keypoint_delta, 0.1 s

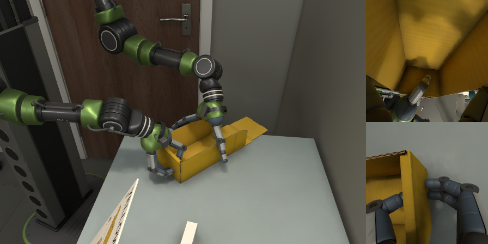R -39 633 592, 40 86 -33, -79 14 -59, 6, tips 0 -18 128, 12 5 130, -12 6 130. L 35 610 679, -37 88 -31, 68 3 -73, 126, tips 0 103 126, 12 -100 130, -12 -101 130. Base. Camera 1476, -1 61 80, 100 1 0

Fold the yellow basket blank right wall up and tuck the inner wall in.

R514502511464507473474498480t500504499i500495497m500491493 L499503500499500499499500499t500501499i500499498m500498499 B500500500
